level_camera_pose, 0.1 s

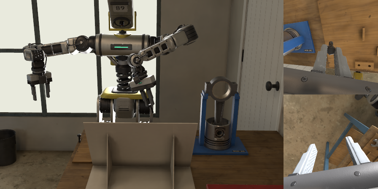R -507 525 1624, 1 100 0, 74 0 67, 60. L 36 507 1468, 32 94 -10, -86 33 39, 16. Base. Camera 737, 0 30 95, 100 0 0
R373631656501600500574500567060 L509627617532594490414533539016 B500500500

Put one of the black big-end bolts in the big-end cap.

L524619614535593489421535551000
